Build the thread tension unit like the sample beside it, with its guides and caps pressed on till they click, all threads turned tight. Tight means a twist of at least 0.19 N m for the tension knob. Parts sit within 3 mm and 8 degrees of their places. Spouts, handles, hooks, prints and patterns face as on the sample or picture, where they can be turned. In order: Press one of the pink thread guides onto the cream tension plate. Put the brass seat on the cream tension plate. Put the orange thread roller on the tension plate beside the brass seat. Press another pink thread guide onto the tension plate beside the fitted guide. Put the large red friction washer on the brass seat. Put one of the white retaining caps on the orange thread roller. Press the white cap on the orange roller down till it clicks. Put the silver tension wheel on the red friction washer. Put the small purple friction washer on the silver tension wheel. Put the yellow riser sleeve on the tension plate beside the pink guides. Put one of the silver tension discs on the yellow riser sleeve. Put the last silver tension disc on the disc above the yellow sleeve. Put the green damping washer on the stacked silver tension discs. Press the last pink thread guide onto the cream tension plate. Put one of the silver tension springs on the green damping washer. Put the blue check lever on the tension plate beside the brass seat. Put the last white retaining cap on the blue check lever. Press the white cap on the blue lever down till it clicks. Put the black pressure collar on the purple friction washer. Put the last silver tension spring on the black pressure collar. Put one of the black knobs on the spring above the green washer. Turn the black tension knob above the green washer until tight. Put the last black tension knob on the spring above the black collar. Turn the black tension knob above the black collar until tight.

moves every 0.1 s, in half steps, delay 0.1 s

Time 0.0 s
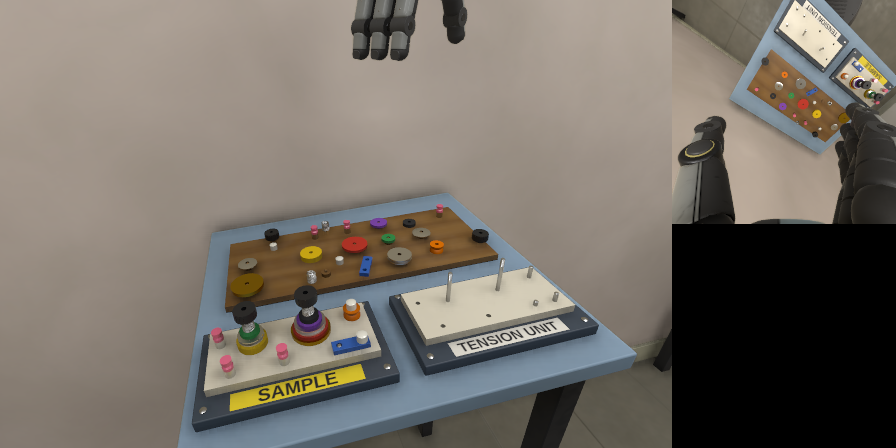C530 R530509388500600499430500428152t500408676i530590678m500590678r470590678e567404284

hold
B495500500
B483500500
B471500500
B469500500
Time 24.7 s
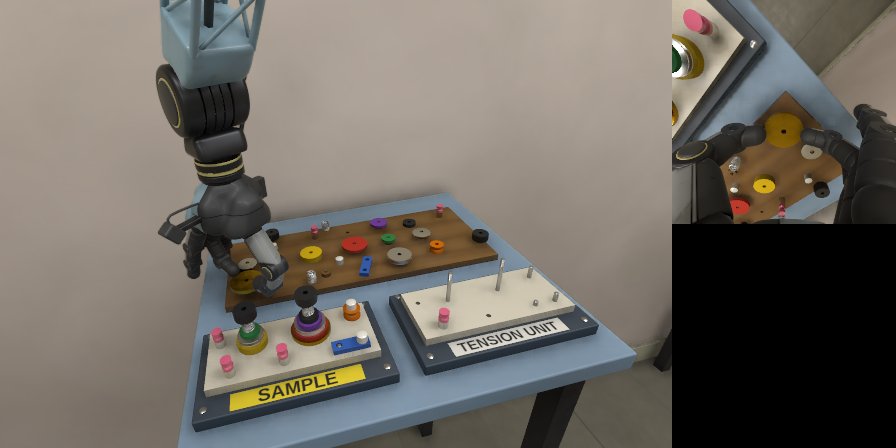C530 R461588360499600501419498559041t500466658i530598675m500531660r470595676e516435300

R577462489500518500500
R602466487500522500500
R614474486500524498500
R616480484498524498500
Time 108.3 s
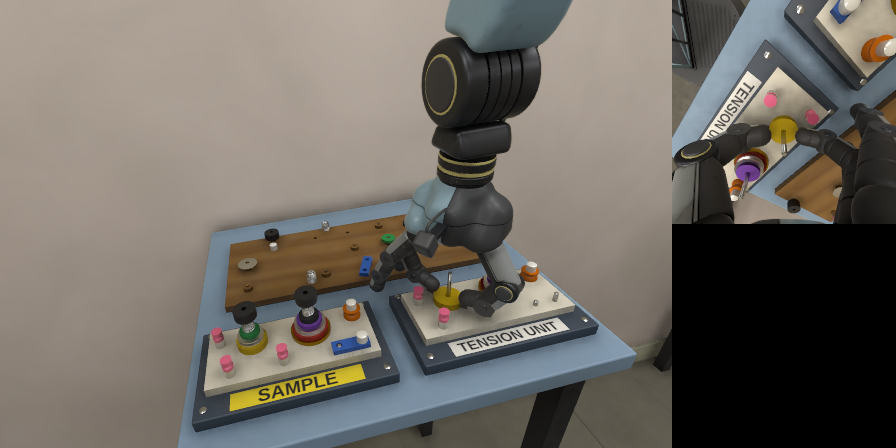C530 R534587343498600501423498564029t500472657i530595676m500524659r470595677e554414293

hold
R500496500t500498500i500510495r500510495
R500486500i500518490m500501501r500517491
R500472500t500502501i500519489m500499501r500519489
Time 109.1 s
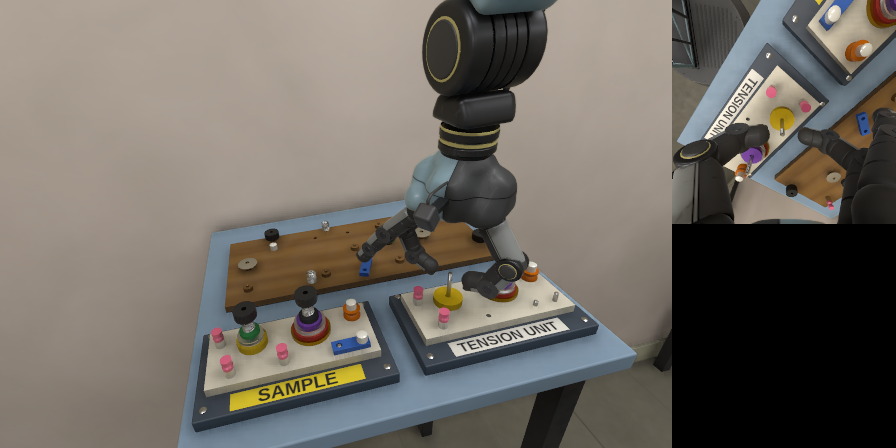C530 R534577344498600502423497563034t500470658i530618662m500527660r470618663e558410286

R505508603498492500500
R505518603500492500500r500501499
R503522599502492500500
R501524599502492500500
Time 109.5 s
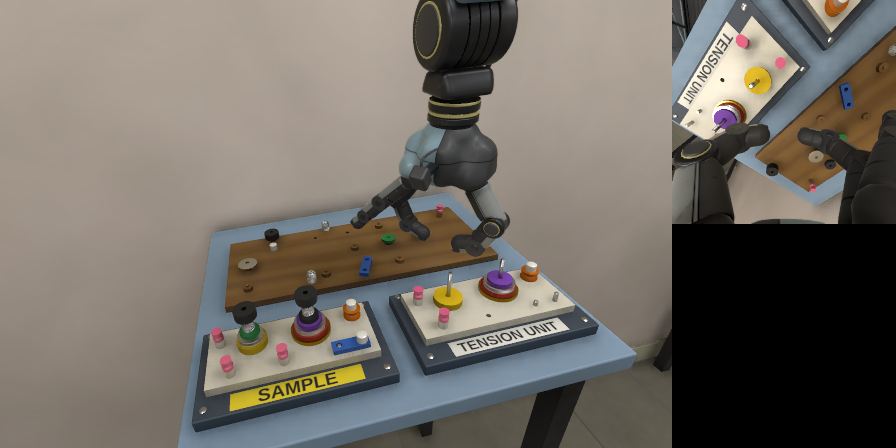C530 R534576363499600501420498559033t500471658i530624658m500527660r470624658e557414296

R503524597500492500500r500502498
R502524589502492500500
R503522575502494502500
R503520558502496502500
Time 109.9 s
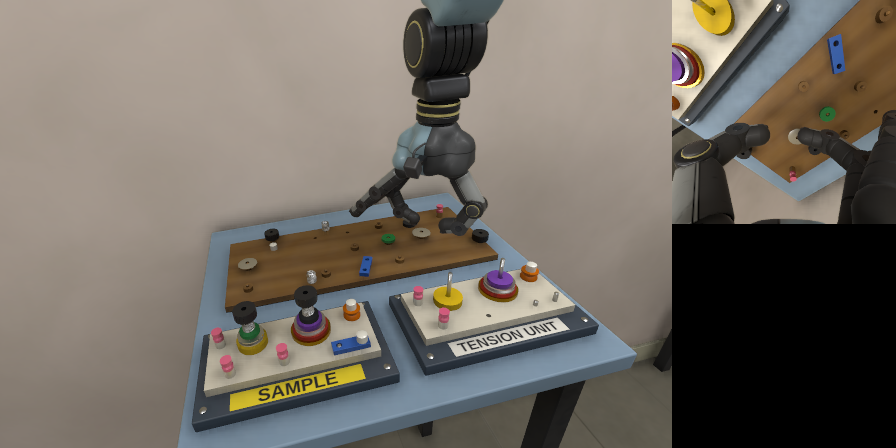C530 R535582382499600500416499555033t500471658i530624657m500527660r470623659e556423310

R503516538
R500514520502498500500
hold
R500502502
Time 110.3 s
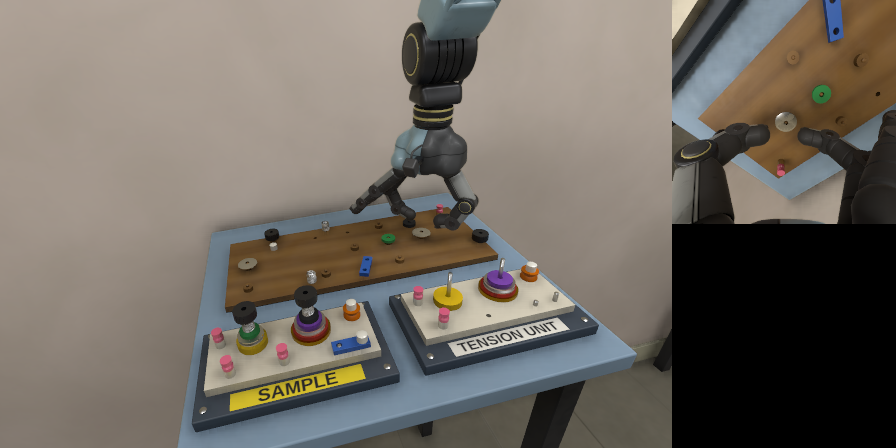C530 R535585391498600501415498553033t500471658i530624657m500527660r470623659e556428317

hold
hold
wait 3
R498502498
R496506498
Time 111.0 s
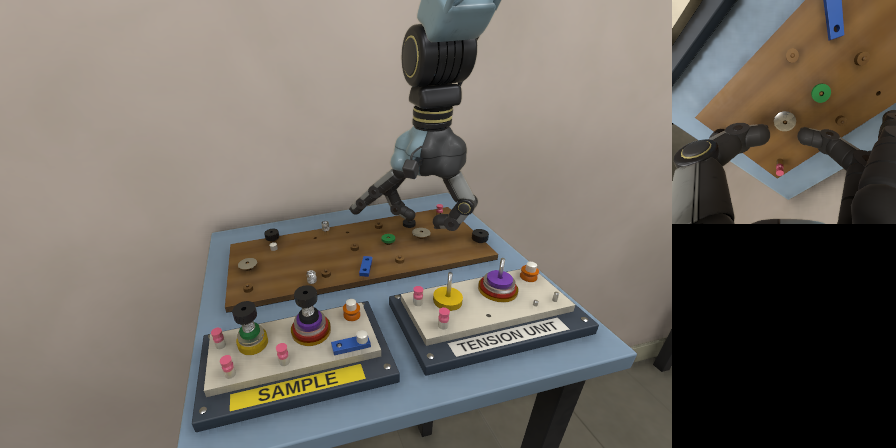C530 R535586392498600501415497553033t500471658i530624657m500527660r470623659e556429317

R494510497
R496514498
R498518498e487508507
R500518498
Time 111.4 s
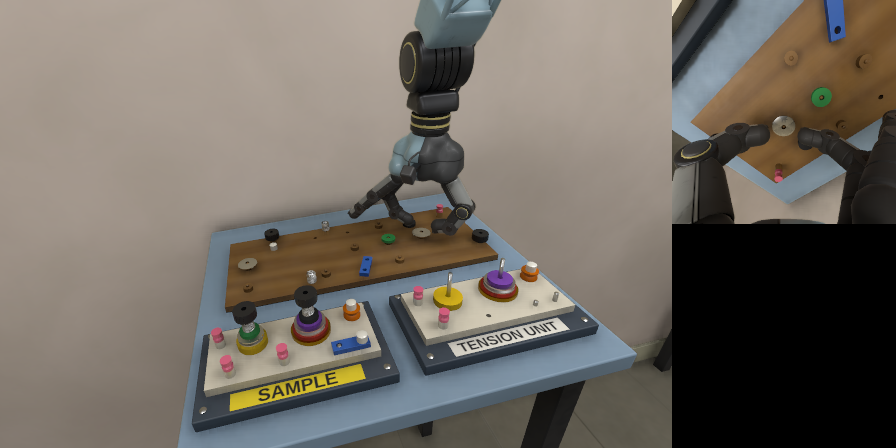C530 R534588391498600501415497553033t500471658i530624657m500527660r470623659e555430318

R498514500
R500510500
hold
hold
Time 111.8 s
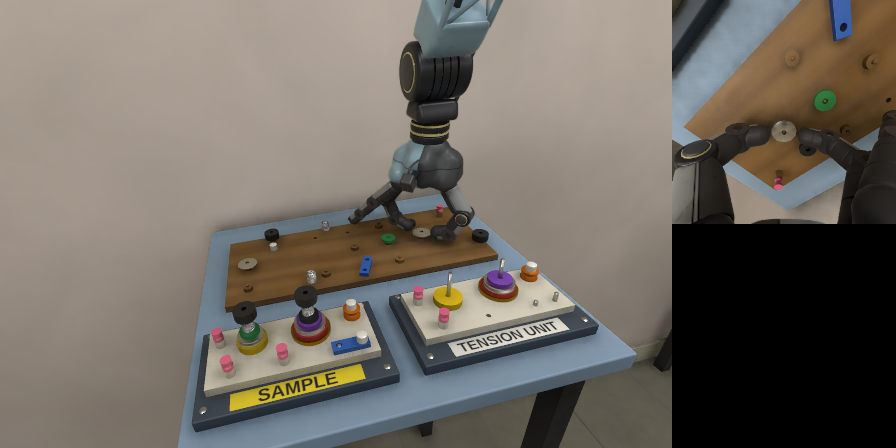C530 R534591391498600501415497553033t500471658i530624657m500527660r470623659e554431320

Rt500502499m500498500r500502498
Rt500505499m500495500
Rt500509500m500492500
Rt500503500m500499500
Rt500500499i500497502m500498498r500500499
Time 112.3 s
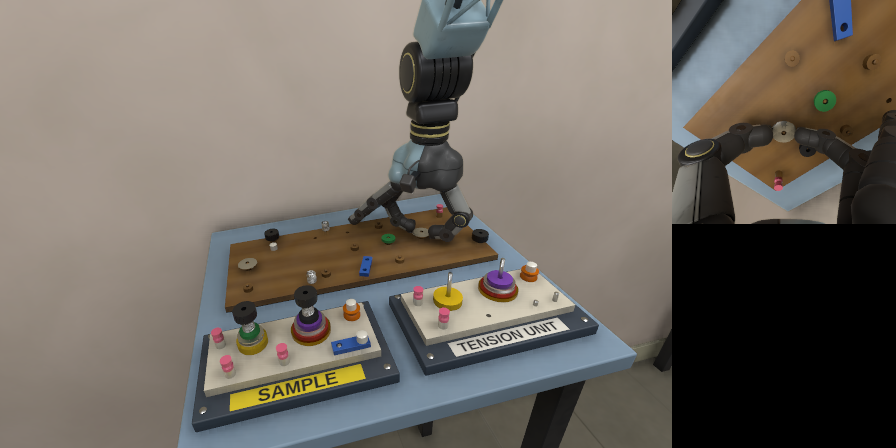C530 R534591391498600501415497553025t500475658i530624657m500523660r470622659e554431320

Ri500494505r500498502
Rt500500499i500493506m500496499r500497503
Ri500492506m500498500r500498502
Rt500501500i500493505
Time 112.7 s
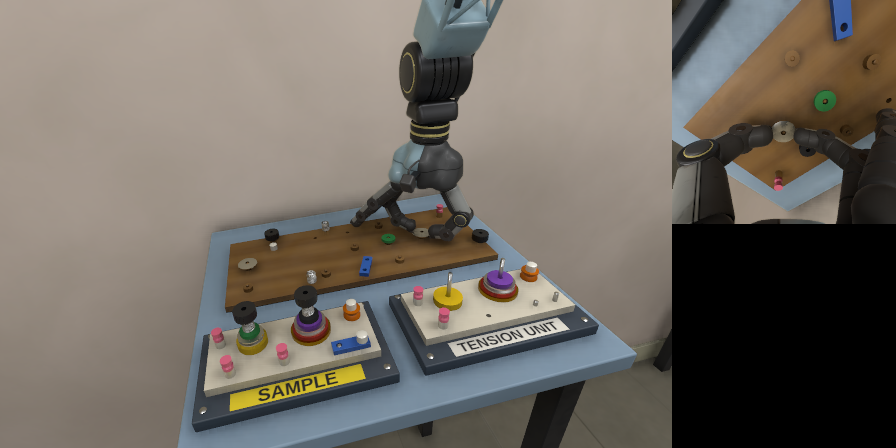C530 R534591391498600501415497553024t500474657i530618662m500522659r470618663e554431320

Rt500502500i500495504m500498500r500498501
Ri500495503r500499501
Rt500503499m500497499
R500500500m500496499r500502499
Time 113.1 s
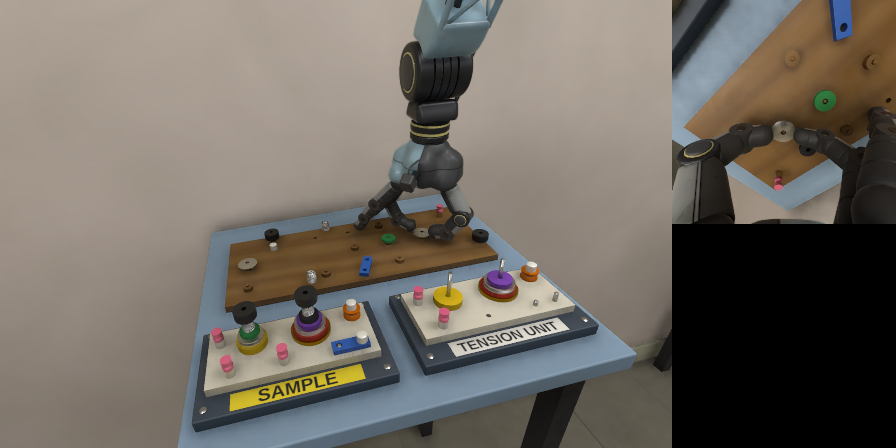C530 R534591391498600501415497553024t500475658i530610668m500522659r470614666e554431320

Ri500498501
R500498500t500503499
Rt500504498i500497502m500495498r500499501
R500496500i500495503m500494498r500496502
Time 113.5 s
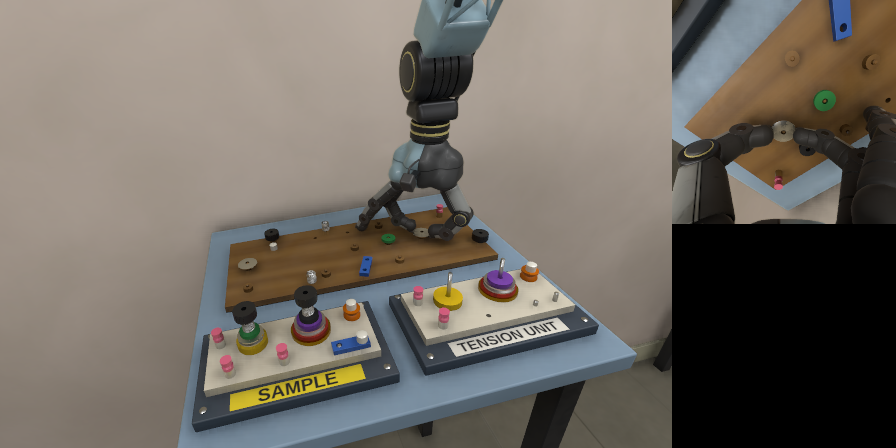C530 R534590391498600501415497553023t500475658i530608669m500521660r470615665e554431320

R500496500t500505498i500493504m500493498r500495503
R500492500i500492504m500493497r500495504
R500490500i500493504r500492505
R501484492t500505498i500494503m500492497r500492505
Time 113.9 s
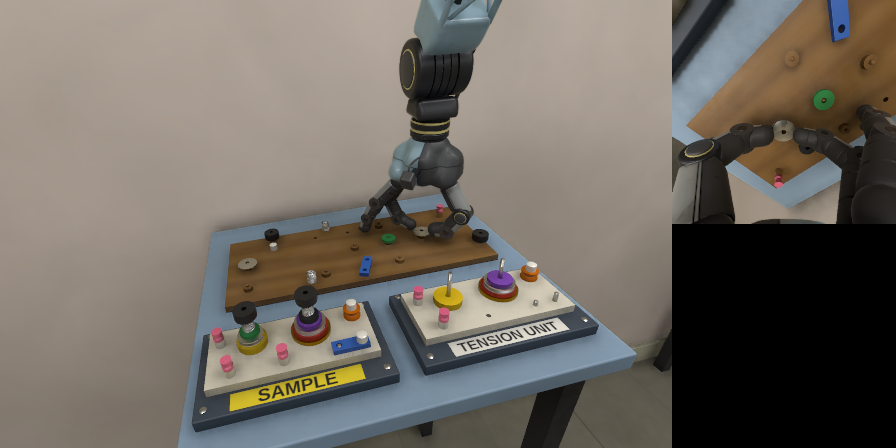C530 R534589391498600501415497553022t500476658i530600673m500521660r470610669e554430319

R500480482500502500500r500495503
R500472458500506500500r500496502
R500466434500510500500
R500462414500512500500
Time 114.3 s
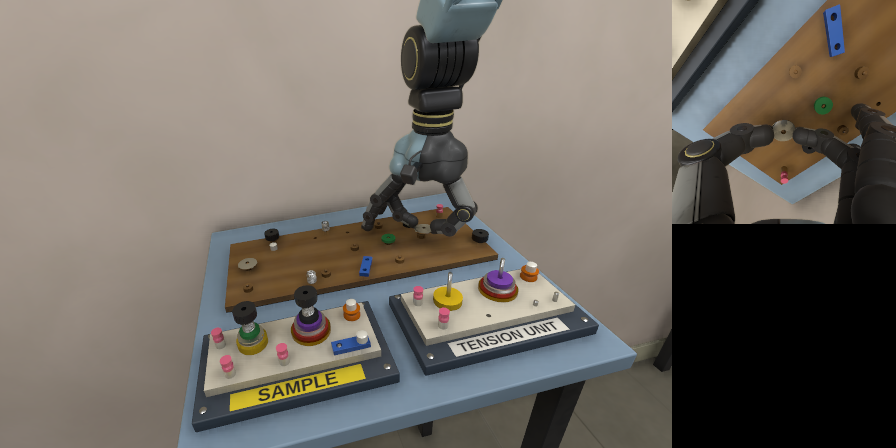C530 R534585385498600501416497555022t500476658i530596676m500521660r470602673e554427315

R499462401500512500500i500499501r500497501
R499464398498512500500
R499466400498512500500m500492496r500496502
R499468401498512500500r500496502
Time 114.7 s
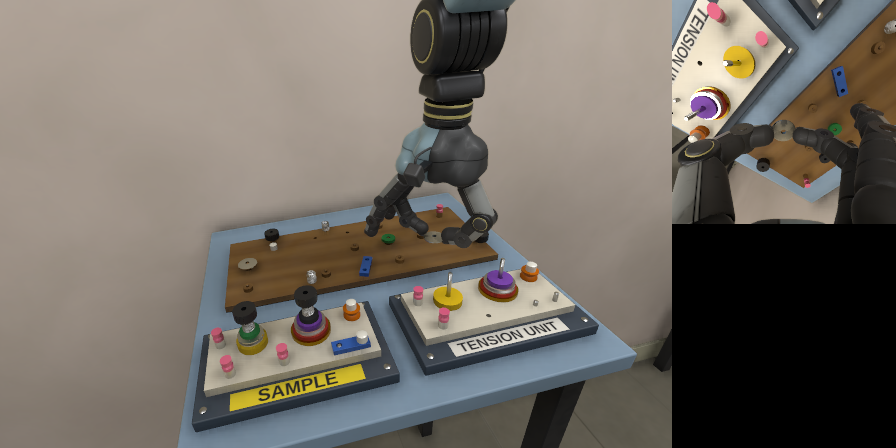C530 R534577365498600502422497562022t500476658i530595676m500521660r470598675e556416299

R498472405498512498500
R499482420498510498500
R500494436498508500500
R500506460
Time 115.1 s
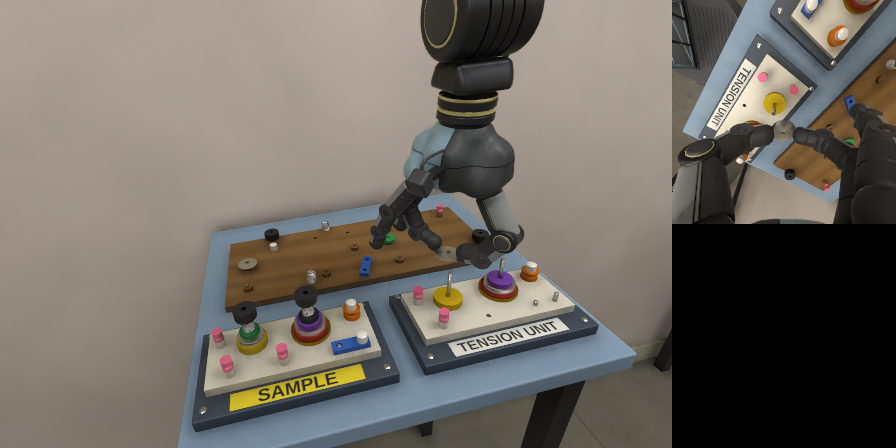C530 R534572347498600503427497568022t500476658i530595677m500521660r470595676e558409283

R500512480
R499512494
hold
hold
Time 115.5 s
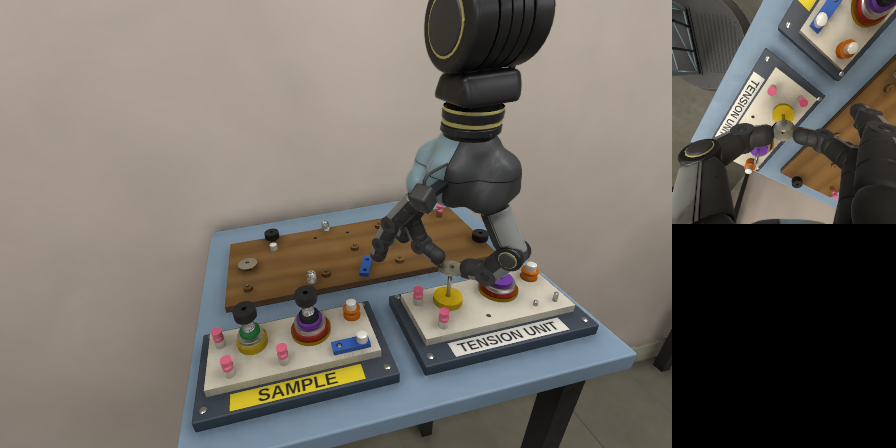C530 R534574343498600502428497569022t500476658i530595677m500521660r470595676e558408282

hold
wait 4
R498502500
R498504500
R498506500
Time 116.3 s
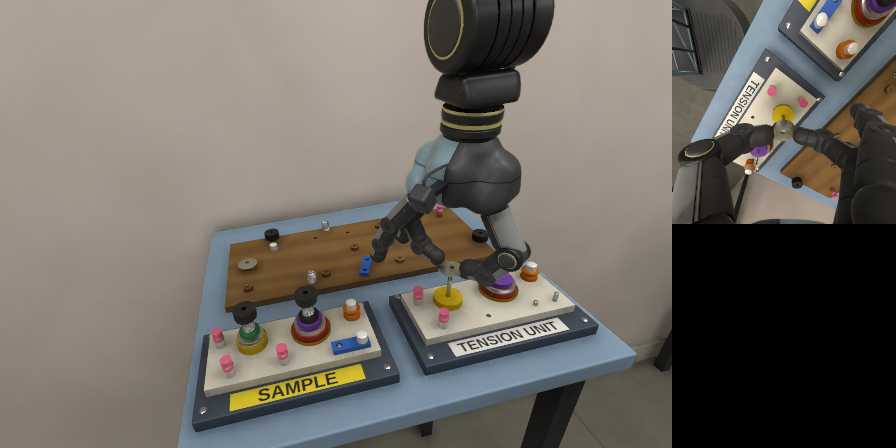C530 R534574343498600502427498569022t500476658i530595677m500521660r470595676e558408282

R500506500
R500506500
R500506500
R500506500
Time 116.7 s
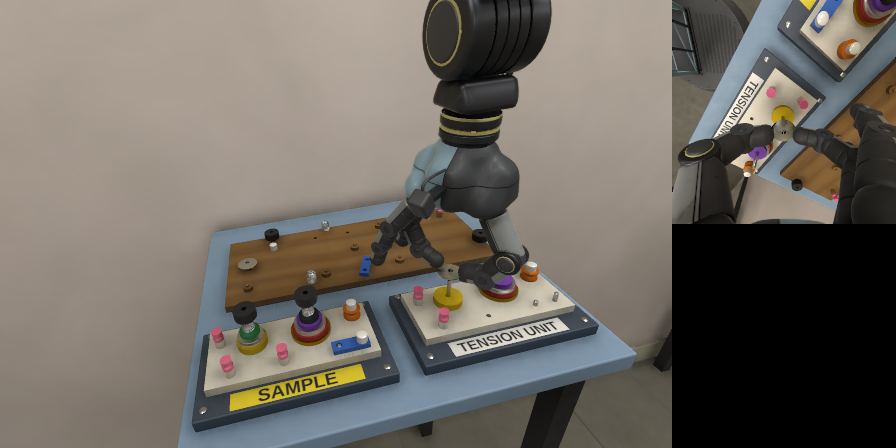C530 R534576343498600502427498569022t500476658i530595677m500521660r470595676e557409283

hold
R500502500
hold
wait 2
R500508500
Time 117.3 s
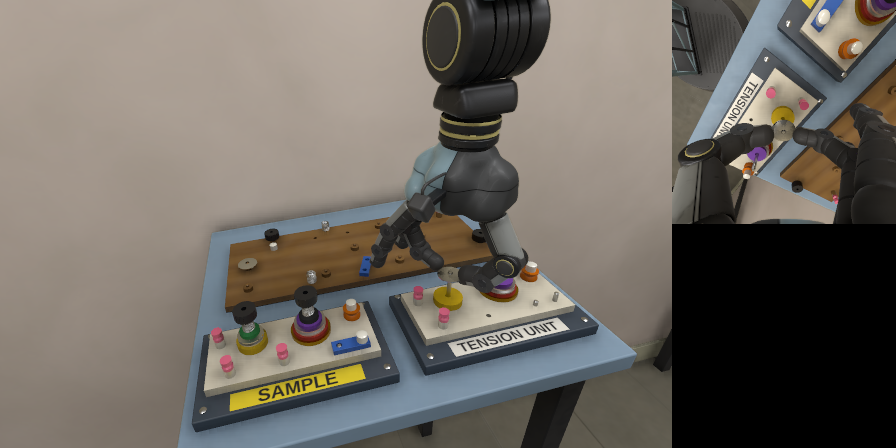C530 R534576343498600502427498569022t500476658i530595677m500521660r470595676e557409284

R500518500
R500530500
R500536500
R500530500
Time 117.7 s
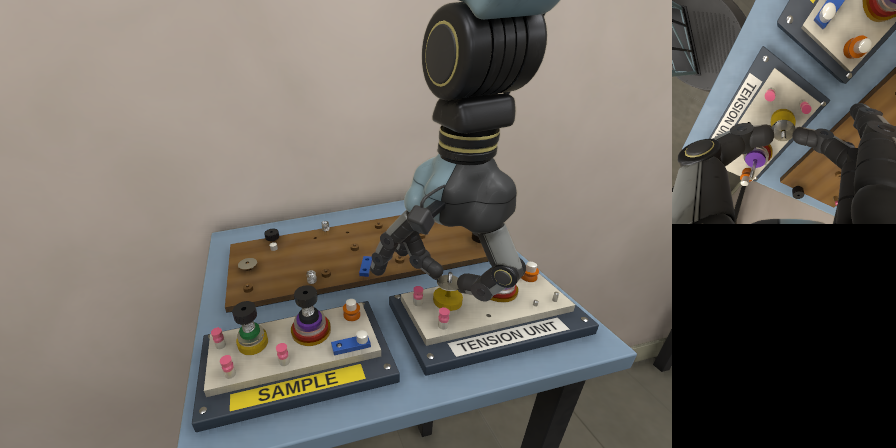C530 R534581343498600501428498569022t500476658i530595677m500521660r470595676e556411287

R500520500t500504498m500494497
R500510500t500501499m500498499
Rt500499500m500501500
R500502500
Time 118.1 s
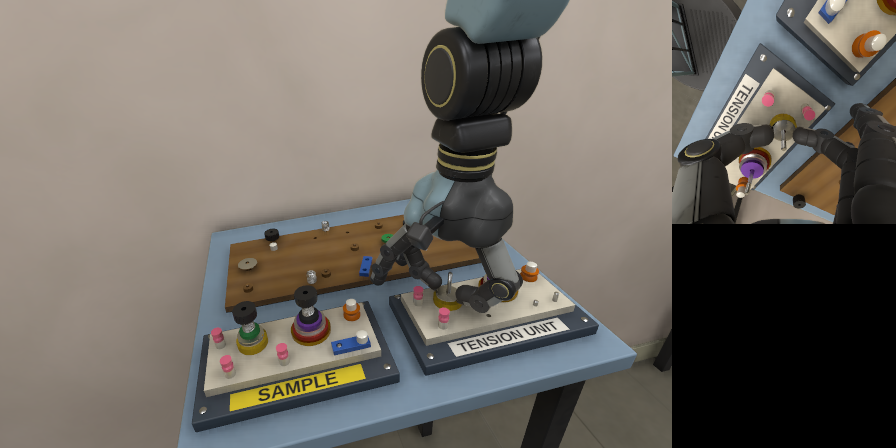C530 R534585343498600502427498569022t500475658i530595677m500521660r470595676e554413291

Rt500498500m500502500
Rt500496500i500512493m500504500r500512494
Rt500497500i500517491m500504500r500517491
Ri500523486r500518489
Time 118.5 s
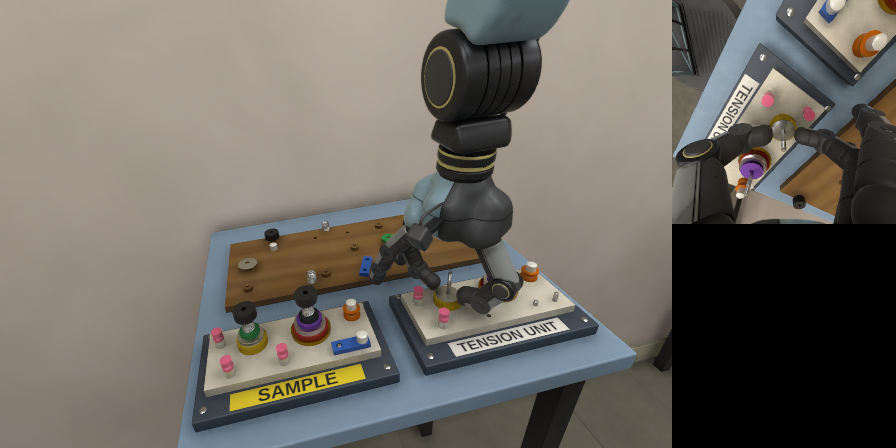C530 R534585343498600502427498569027t500473658i530601674m500524660r470601674e554413291

R500496498i500516489r500513491
R500482498i500510492r500511492
R498464500t500498500i500505496m500501499r500510492
R488440505i500505496
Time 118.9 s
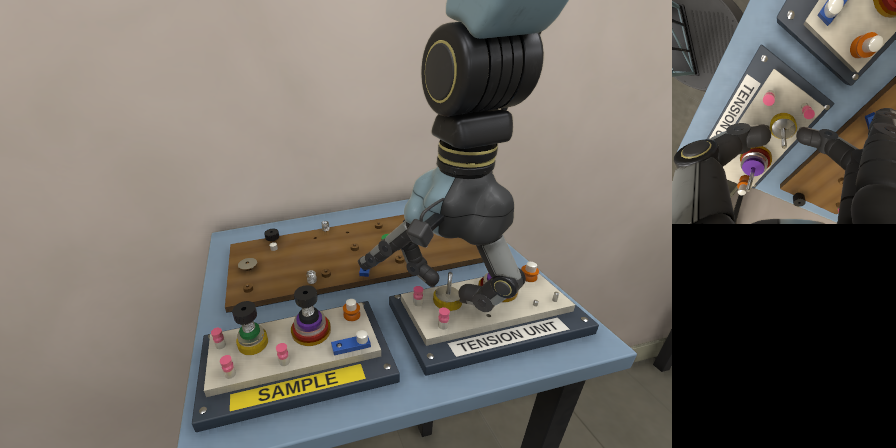C530 R534583343498600502428498569031t500472658i530619662m500526660r470620661e554412290

R467434513i500505496m500502500r500504497
R433458528i500503497
R406490538
R394512545
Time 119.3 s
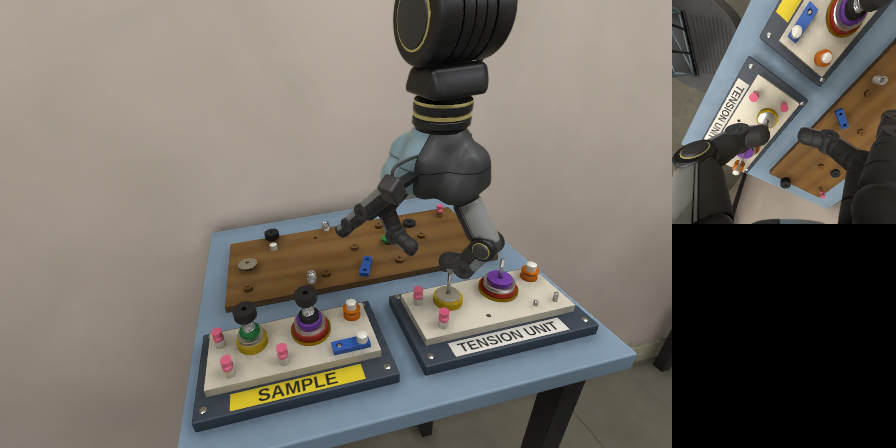C530 R524572347498600502427497569034t500471657i530623658m500527660r470624658e555409283

R392516543
R394518541
R394518543
R394518543
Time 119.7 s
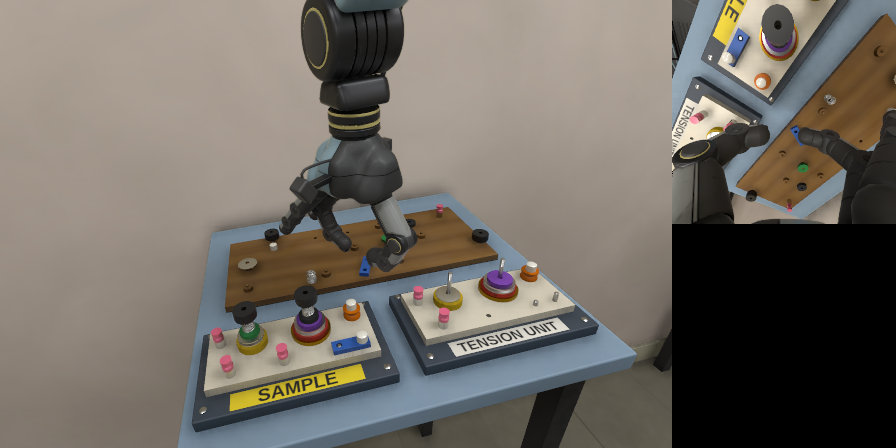C530 R502576356499600501428498569034t500470657i530624657m500528660r470623658e542416290

R394518543
R394518543
R396518543
R396516541
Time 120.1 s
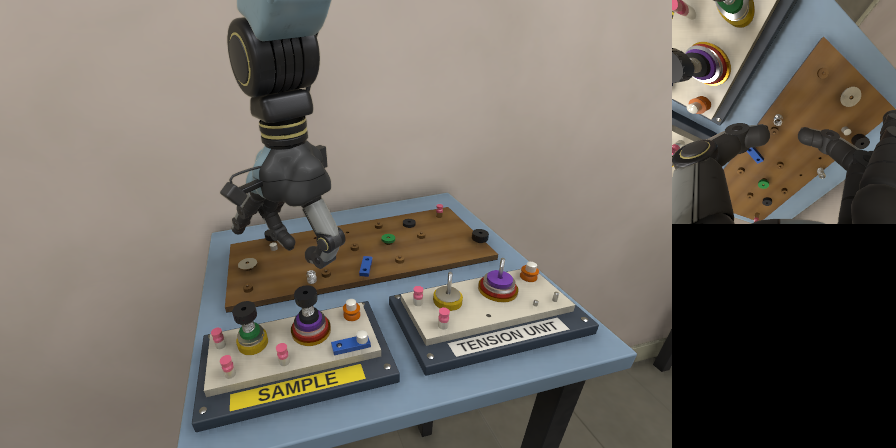C530 R480580365499600501428499569034t500470657i530624657m500528660r470623658e529426297

R402518539
R417518533
R435518526
R458514518
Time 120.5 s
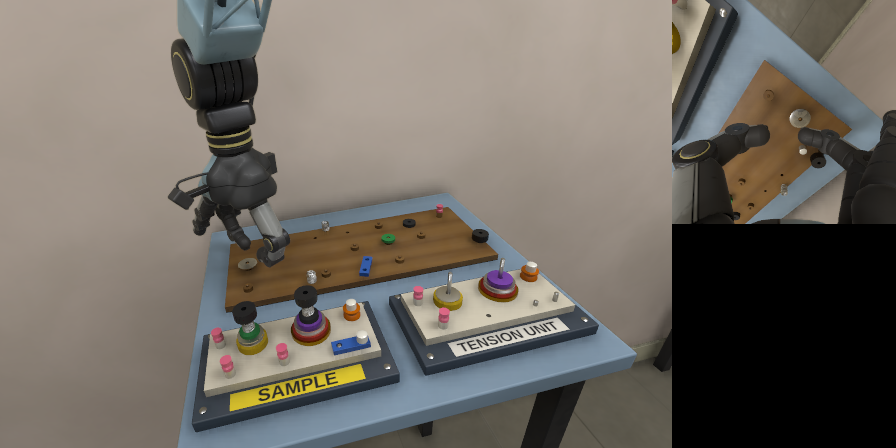C530 R461583372499600501427499569034t500470657i530624657m500528660r470623658e518436303

R475512510
hold
R498502502
hold
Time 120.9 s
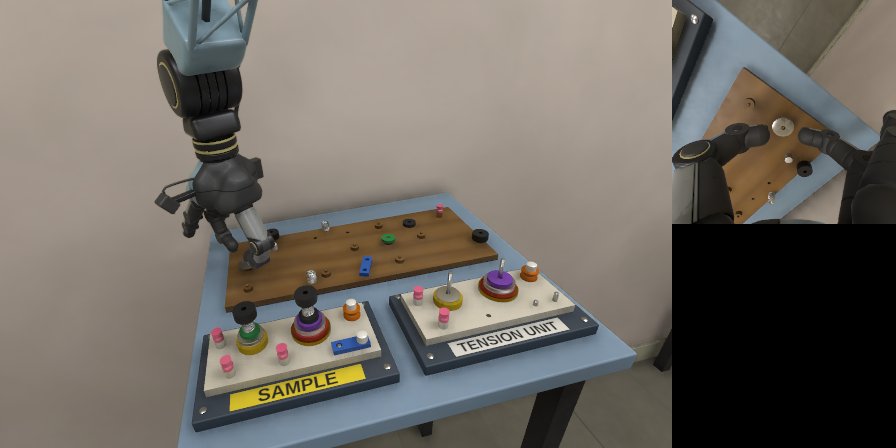C530 R456586374499600502428498569034t500470657i530624657m500528660r470623658e514441305

R502500500
hold
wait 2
R502498500
hold
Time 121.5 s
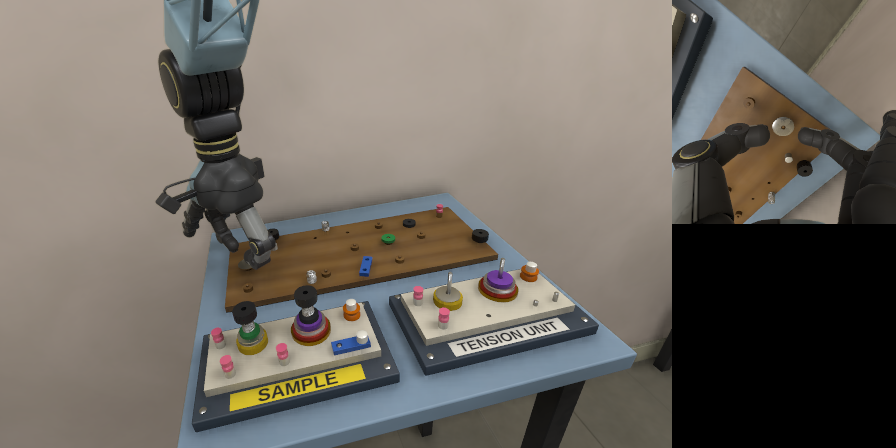C530 R456586374498600502428498569034t500470657i530624657m500528660r470623658e514441305

hold
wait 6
R498500500
hold
hold
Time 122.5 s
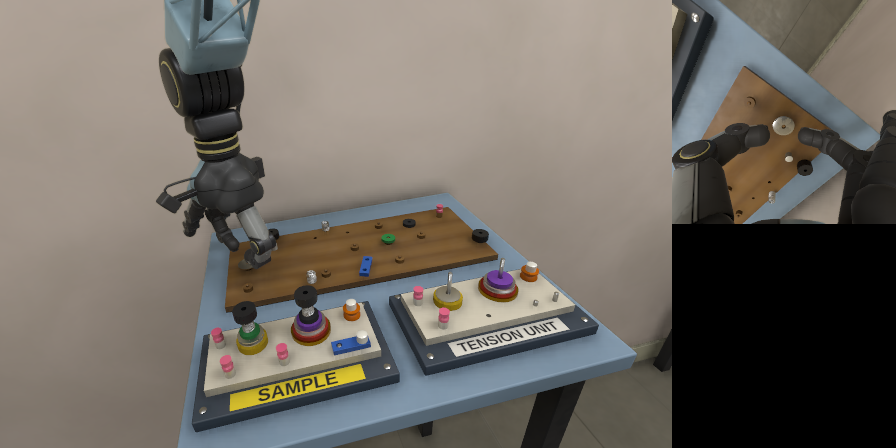C530 R456585374498600502428498569034t500470657i530624657m500528660r470623658e514441305

hold
R502504502
R504508504
R504512504
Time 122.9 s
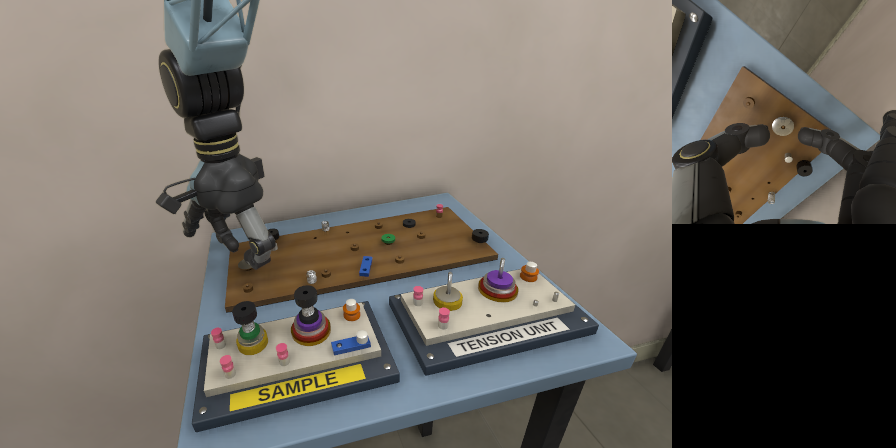C530 R456586374498600502427498569034t500470657i530624657m500528660r470623658e514441305

R504514502
R502518500
R502520500
R500516500
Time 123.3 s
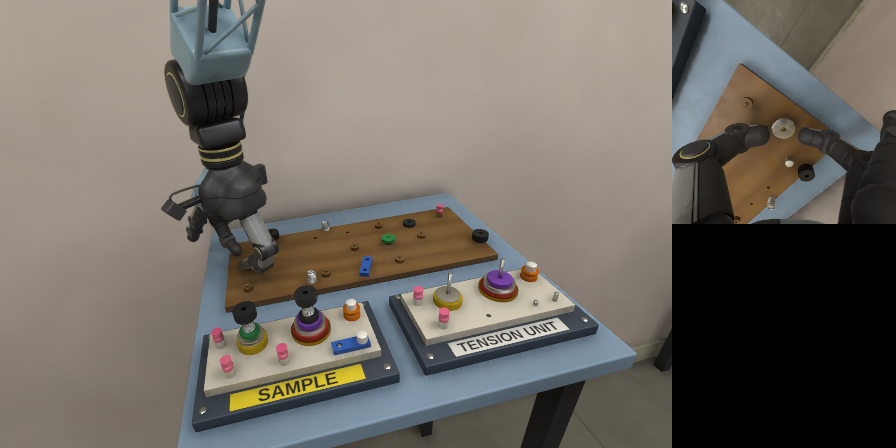C530 R457589375498600502427498569034t500470657i530624657m500528660r470623658e513442307

R500508500
R500502500
Rt500502500m500498500
Rt500506500m500495500
Rt500509500m500492500
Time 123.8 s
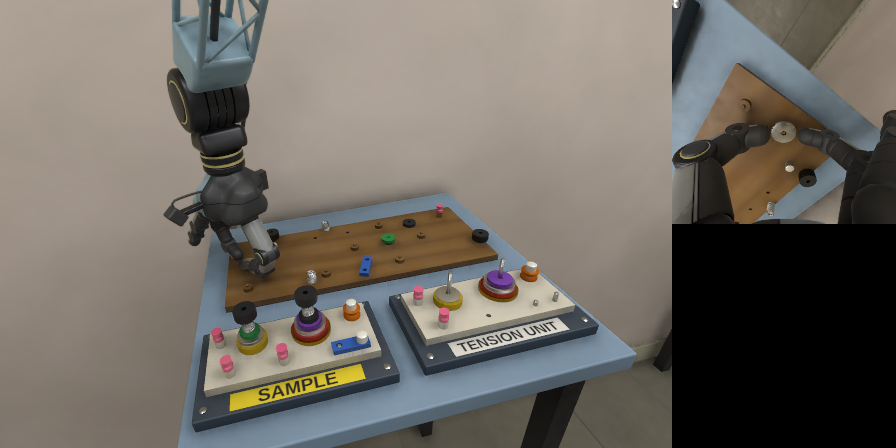C530 R457591375498600502428498569032t500471657i530624657m500527660r470623658e513444307

Rt500506500
Rt500499500i500498502m500498499r500499500
Ri500493506m500498498r500497503
Rt500501499i500493506m500496498r500496504
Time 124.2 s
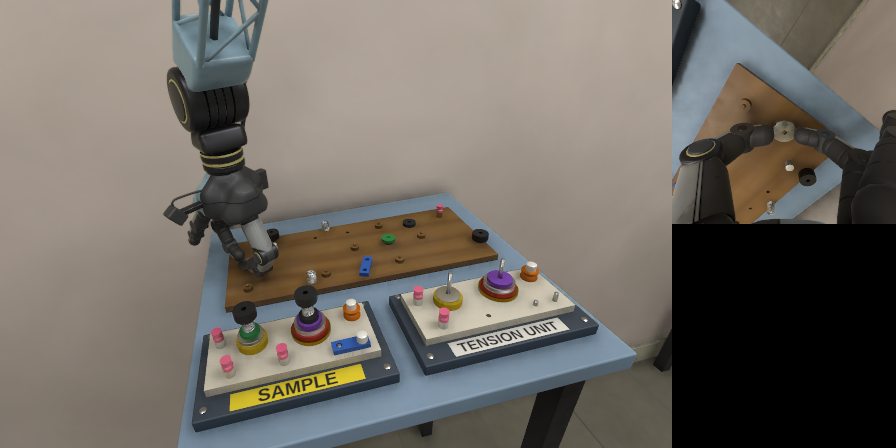C530 R457591375498600502428498569024t500475658i530624658m500522660r470621660e513443307

Ri500492506m500497499r500497502
Ri500494505m500498500r500497502
Ri500494504r500499501
Rt500502499
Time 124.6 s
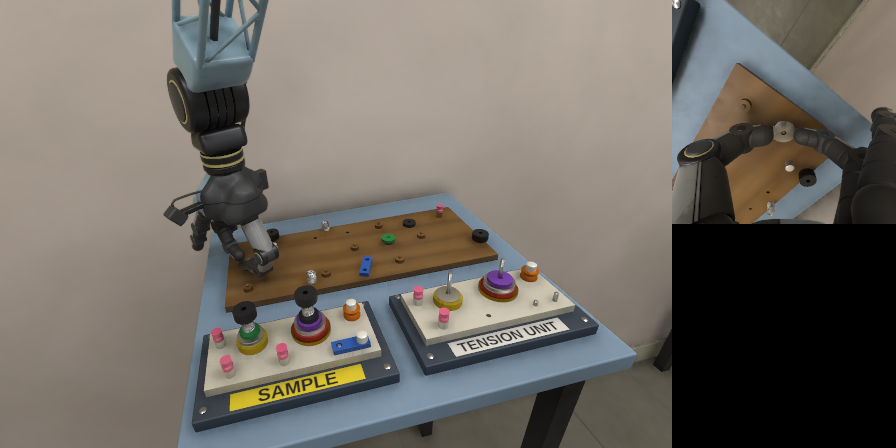C530 R457591375498600502428498569024t500475658i530615665m500522660r470613667e513444307

Rt500503499i500498501m500496499
Ri500496502r500501499
R500498500
Rt500504498i500495503m500494498r500498501
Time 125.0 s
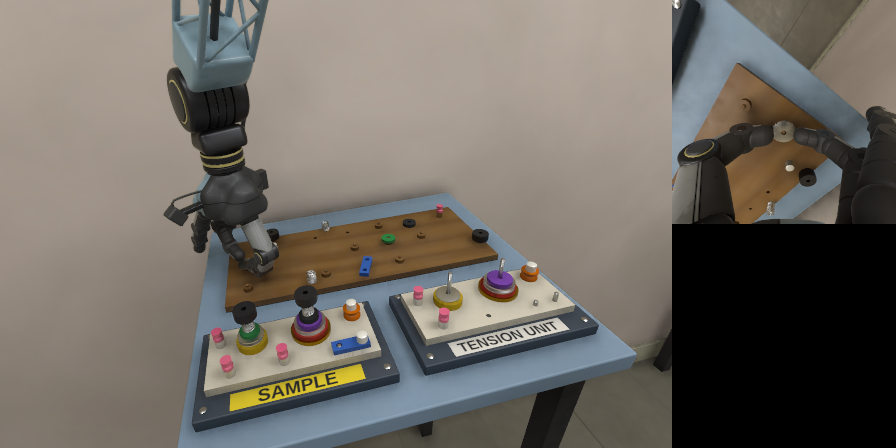C530 R457591375498600502428498569024t500475658i530609668m500522660r470615665e513443307

R500498500t500505498i500495503r500496503
R500498500i500493504m500493497r500493505
R500496500t500505498i500492504r500492505
R500492500i500493504m500492497
